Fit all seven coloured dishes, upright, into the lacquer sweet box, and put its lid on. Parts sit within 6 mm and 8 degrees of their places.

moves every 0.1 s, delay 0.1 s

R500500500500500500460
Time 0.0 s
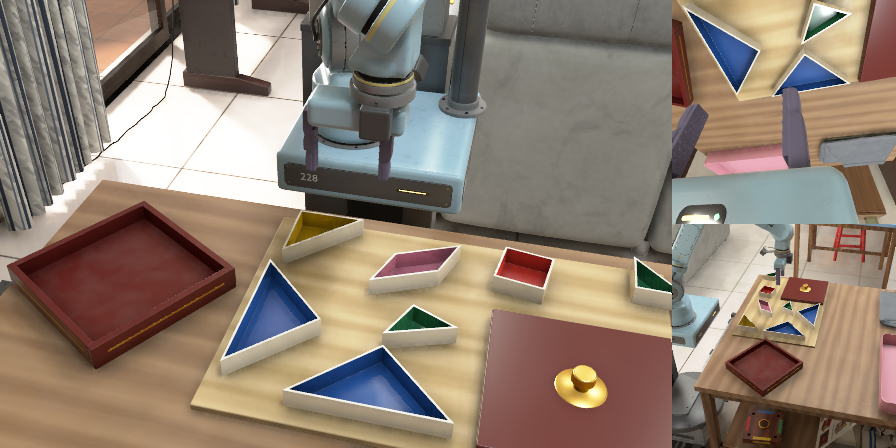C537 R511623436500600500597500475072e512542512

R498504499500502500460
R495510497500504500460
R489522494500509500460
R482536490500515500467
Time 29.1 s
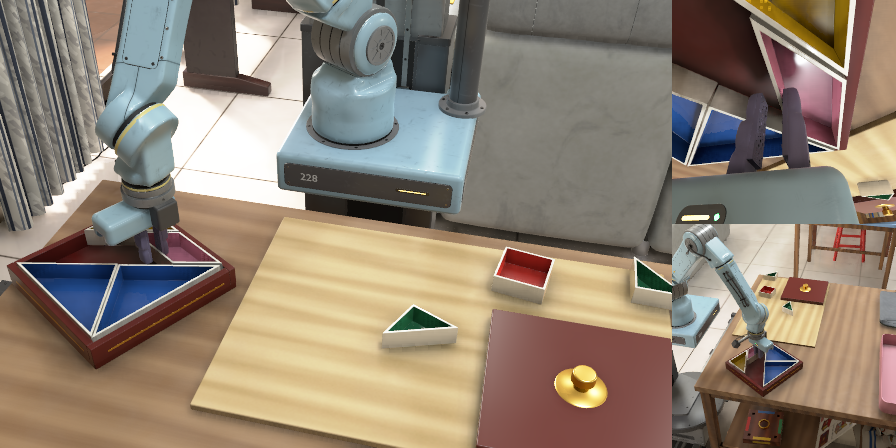C537 R438672463500600500572500569015e460558508

R515473498500503500500
R528481497500505500500
R541489496500507500500
R552496495500510500500
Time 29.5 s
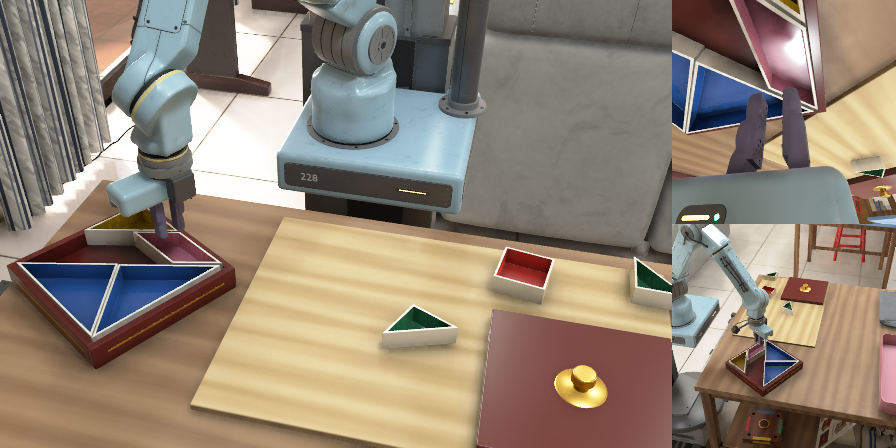C537 R447662462500600500576500565015e468551512

R560499495500511500500
R562500494500511500500
R561500495500511500500
R562500495500512500500
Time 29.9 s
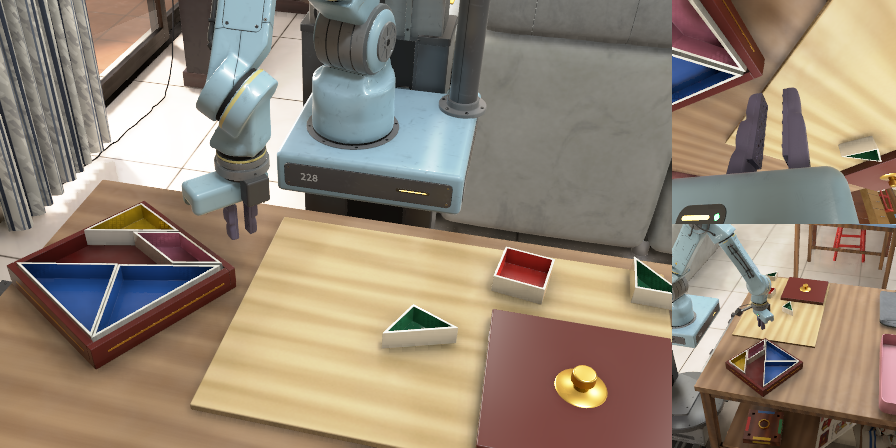C537 R473661460499600500586501552015e483546510

R562500495500512499500
R563500495501512499500
R562500495501511500500
R562500494500511500500
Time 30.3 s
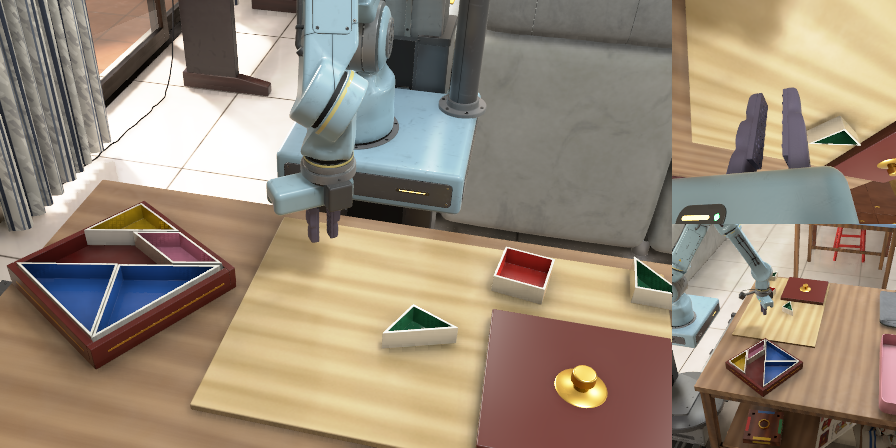C537 R500661457500600501593500536015e498545507

R562500494500512500500
R562500495500512500500
R563500495500511499500
R562500495500511499500
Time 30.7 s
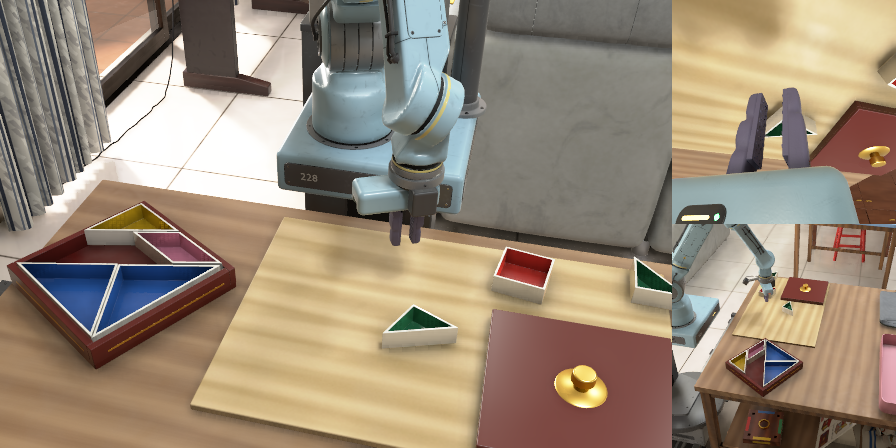C537 R528661455499600501598500519015e513546505

R561500495500512500500
R561500495500511500500
R562500495500511500500
R561500495500512500500
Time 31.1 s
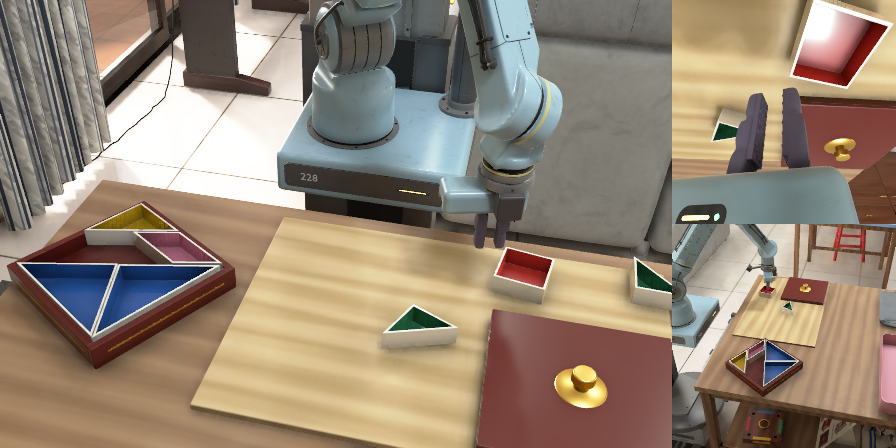C537 R555661452500600501600500502015e529550503

R561500495500511500500
R562502495500511499500
R561506495500511499500
R556509495500510500500
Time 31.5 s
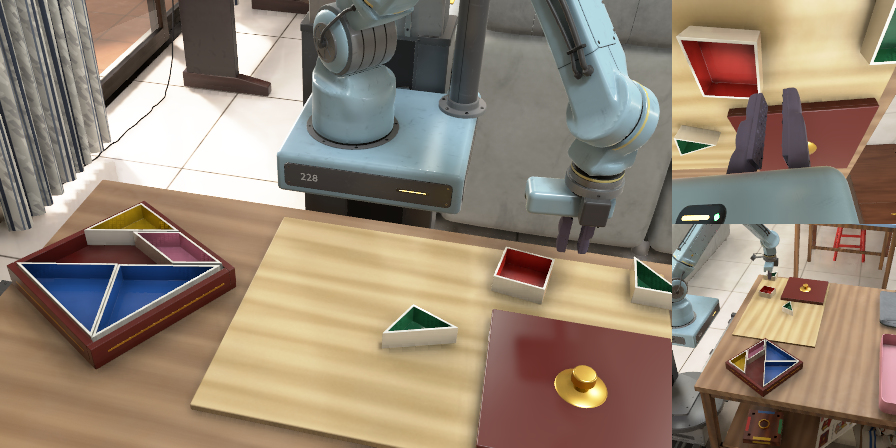C537 R582662450500600501599500484015e545556501

R548512496500509500500
R533511498500506499500
R520509498500504499500
R508504498
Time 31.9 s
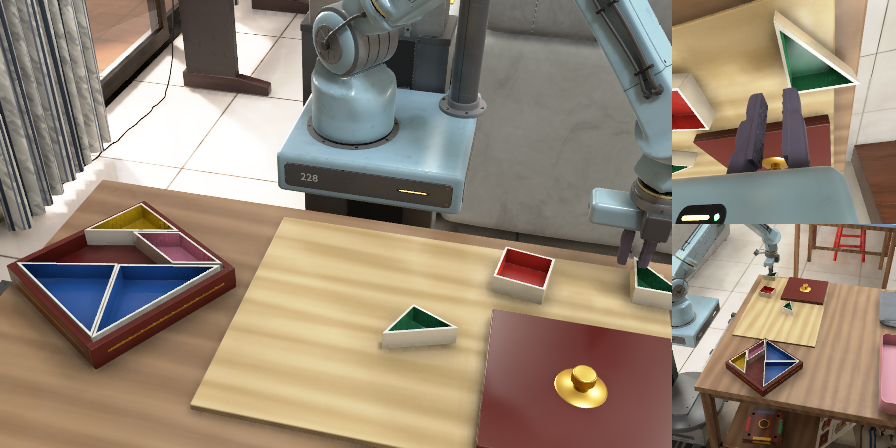C537 R600666448500600501596500473015e558566500

R503502500
hold
hold
R499508500499500500500
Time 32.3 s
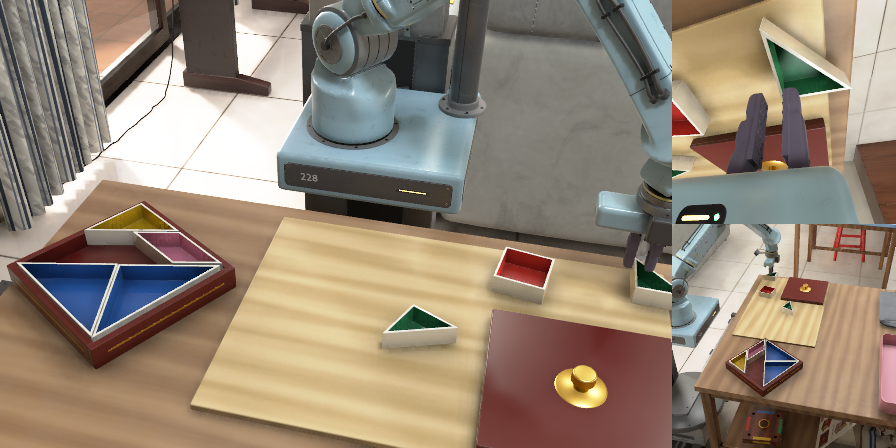C537 R601667448500600501596500472015e560568499

R499516501
R499520501
R498519501500500501485
R498512501
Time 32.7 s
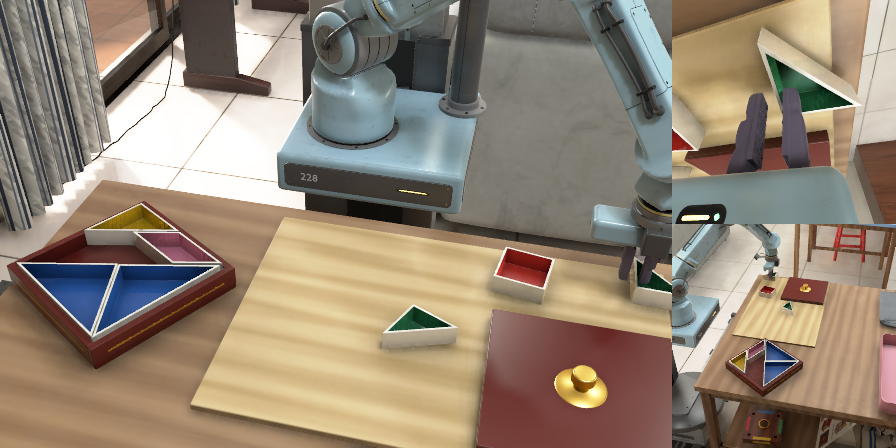C537 R601674448500600500596500472015e561570498

R499505501
hold
hold
hold
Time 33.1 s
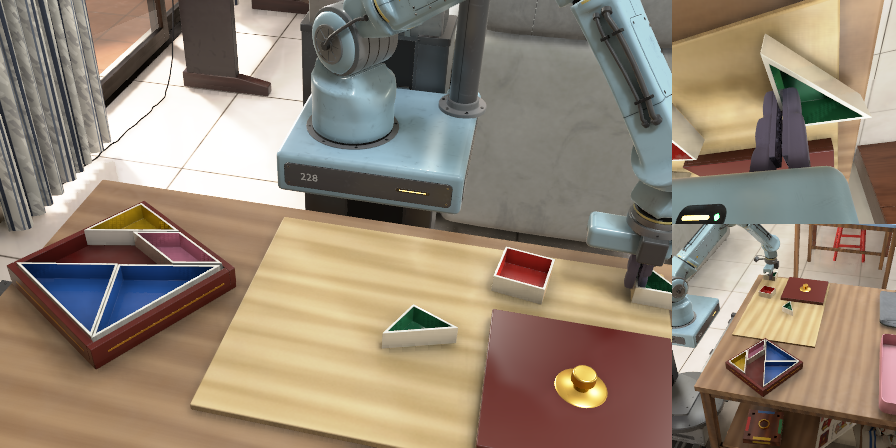C537 R600676449500600500596500472002e562572497

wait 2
R499488500
R498476500
R494471500
R486474500500499500500
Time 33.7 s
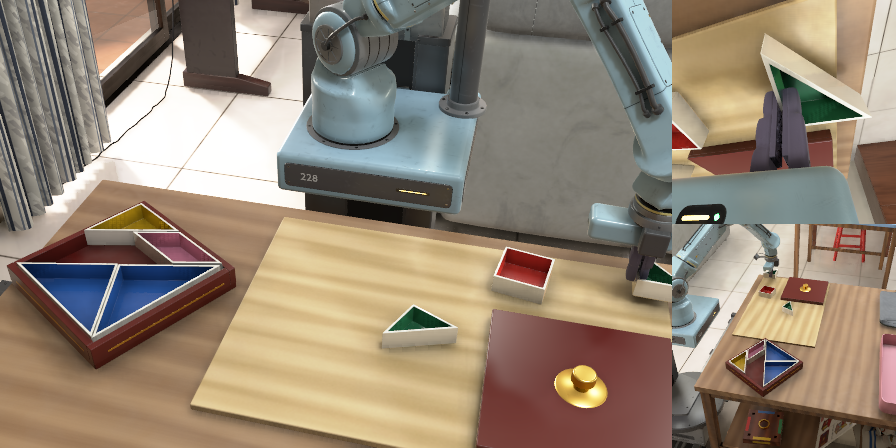C537 R600671449499600500596501472002e561569499

R472481502
R459489503500498500500
R449495503500497500500
R442498503500497500500
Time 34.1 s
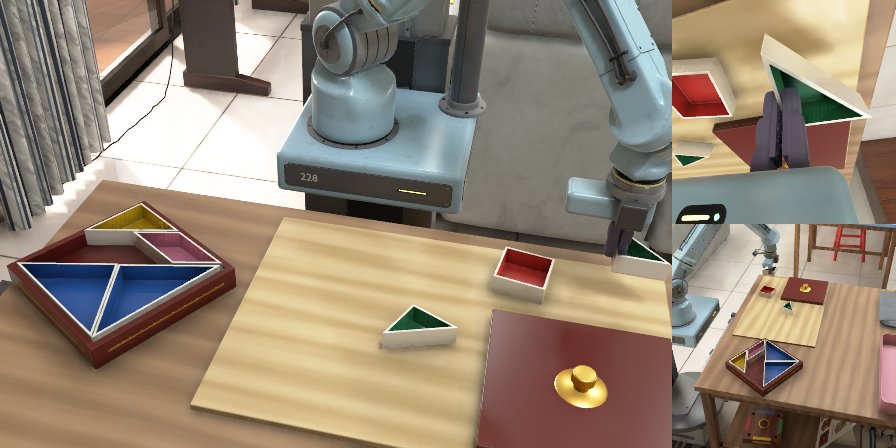C537 R588662450500600500596500473002e552560502

R439500504500498500500
R440500504500498500500
R440500504500497500500
R439500504500497500500
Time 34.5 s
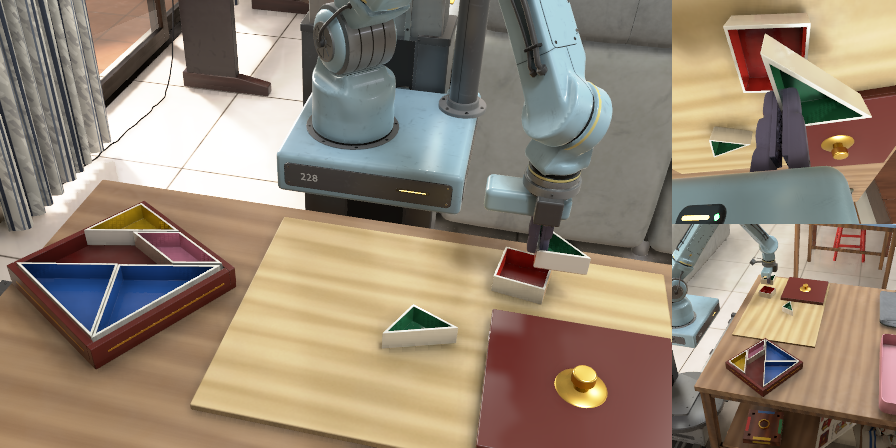C537 R562662451500600500597500477002e537552503

R440500503501497501500
R440499503500497501500
R439500504500498500500
R440500504500498500500
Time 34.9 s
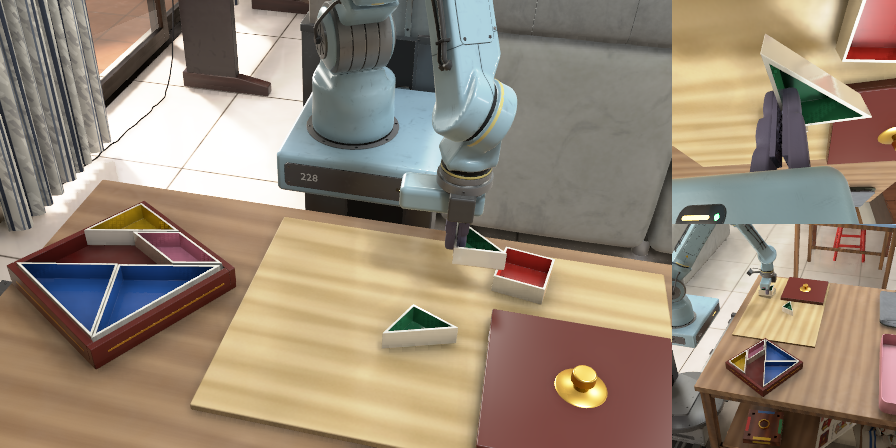C537 R535662453500600500598500482002e523548504

R441500503500497500500
R440499504500497500500
R440500504500498501500
R441500504500498501500
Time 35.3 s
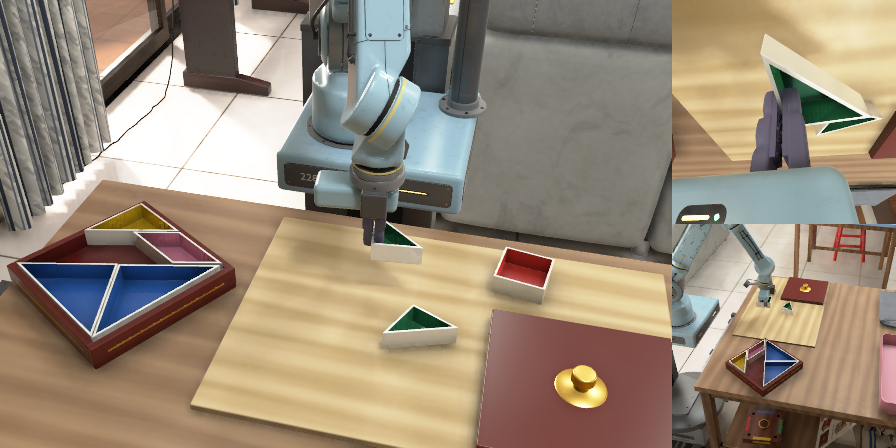C537 R508662455500600500599500486002e508546505

R439500504500497500500
R439500504500497500500
R439500504500497500500
R440500503500498500500
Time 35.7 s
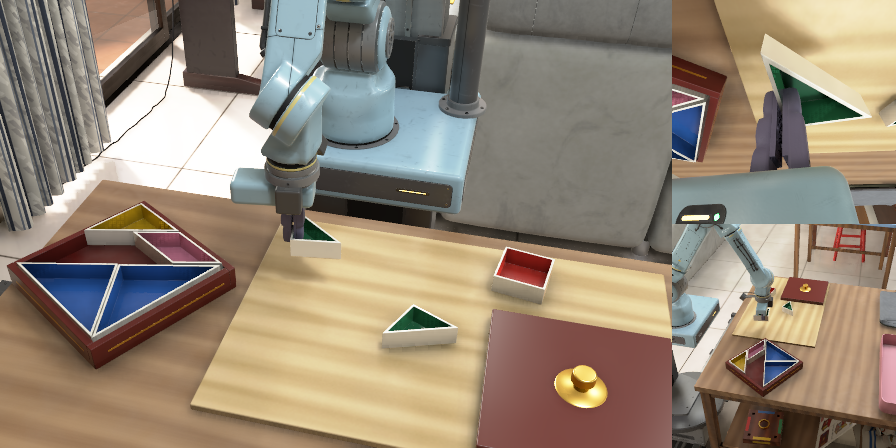C537 R482662457500600500600500490002e494546506

R440499503500498500500
R440500504500497501500
R441501504500497501500
R440503504500498500500
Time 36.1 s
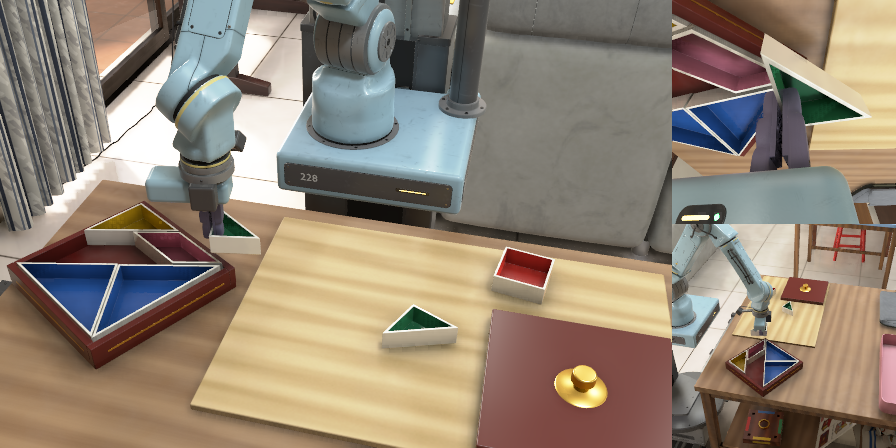C537 R455662459500600500600500494002e479549507

R445505503500498500500
R454507503500498500500
R468506502
R481505501
